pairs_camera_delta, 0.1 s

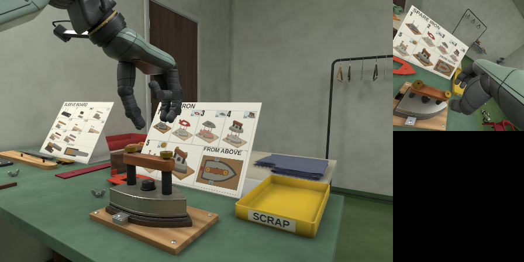R -86 -28 498, 12 97 22, 73 -24 64, 44, tips 19 25 148, 31 88 150, 8 88 150, -14 48 80. Base. Camera 1108, 0 -99 -12

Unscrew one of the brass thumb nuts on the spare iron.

position x=+7 y=+11 z=+7 rotation rx=-0.8 ry=+7.7 rz=+2.8 grip=+1 thumb thumb_x=+0 thumb_y=+0 thumb_z=+0 index index_x=+0 index_y=+0 index_z=+0 middle middle_x=+0 middle_y=+0 middle_z=+0 ring ring_x=+0 ring_y=+0 ring_z=+0 | base forward=+0 left=+0 turn_left=+0.0
